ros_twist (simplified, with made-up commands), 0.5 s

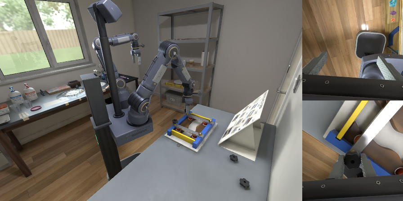R 441 -230 97, 0 0 -100, -50 -86 0, 34. L 311 320 414, 0 0 -100, 0 -100 0, 110. Base. Camera -239 -885 653, 44 78 -44, 85 -52 -6

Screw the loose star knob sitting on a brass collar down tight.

right_twist: {linear: {x: 0.001, y: -0.001, z: 0.000}, angular: {x: 0.00, y: 0.00, z: -2.10}}
right_gripper: {position: 0.000}
left_twist: {linear: {x: 0.000, y: 0.001, z: 0.000}, angular: {x: 0.00, y: 0.00, z: 0.00}}
left_gripper: {position: 0.110}
cmd_vel: {linear: {x: 0.000, y: 0.000}, angular: {z: 0.000}}
